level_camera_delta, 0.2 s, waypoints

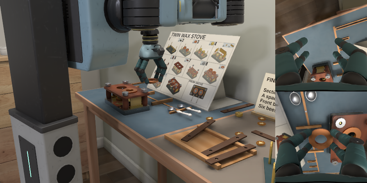R 44 251 1068, 1 100 0, -90 0 -43, 38, tips 19 -27 131, 19 27 130, -19 29 131, -19 -30 131. L -134 228 1351, 0 100 0, 98 0 20, 59, tips 18 38 131, 19 -38 131, -19 -38 131, -19 38 131. Base. Camera 1179, -1 27 96, 100 3 0

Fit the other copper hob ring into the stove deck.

R432498520500497501485t500508498i501485496m501483495r501517496 L500500500t500500500i500500500m500500500r500500500 B500500500
